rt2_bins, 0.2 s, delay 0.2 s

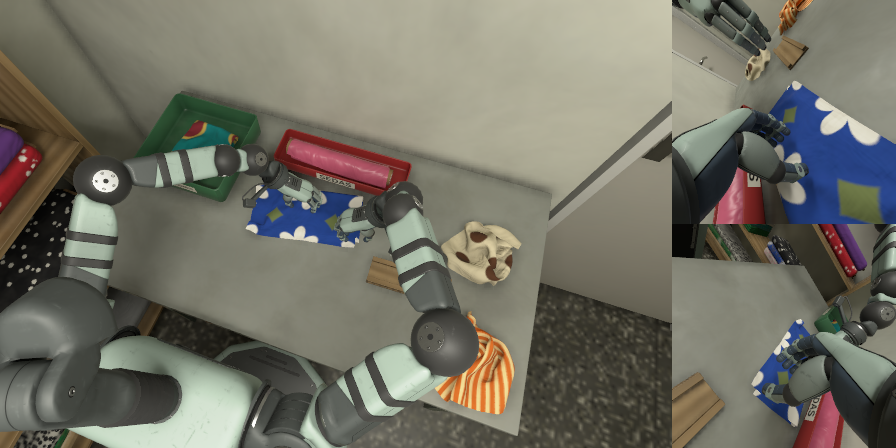R 479 -182 114, 1 -8 -100, -17 98 -8, 33, tips 12 16 104, 18 62 105, 3 63 105, -11 63 102. L 546 -16 40, 1 -1 -100, -16 99 -1, 45, tips 12 -11 105, 18 -68 106, 3 -68 105, -11 -69 102. Base. Camera 141 -262 957, 39 15 -91, 34 -94 -1

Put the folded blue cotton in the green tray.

0 128 128 128 128 128 128 149 128 128 128 128 128 128 128 128 128 128 128 128 128 127 124 128 128 130 113 128 128 128 128 128 128 128 128 128 128 128 128 128 128 128
